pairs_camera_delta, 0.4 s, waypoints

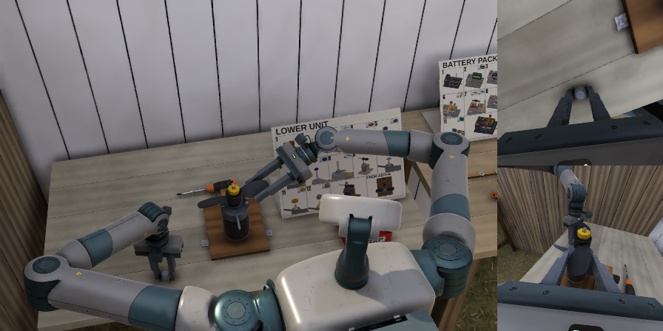R 17 73 1712, -82 57 6, -40 -63 67, 54. L -246 324 1728, 3 71 70, 100 4 -9, 36. Camera 2287, -3 -71 -70

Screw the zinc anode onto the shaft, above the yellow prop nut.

R: position x=+0 y=+0 z=+0 grip=-1 | L: position x=+0 y=-7 z=-7 rotation rx=-0.1 ry=+0.0 rz=+0.0 grip=-35
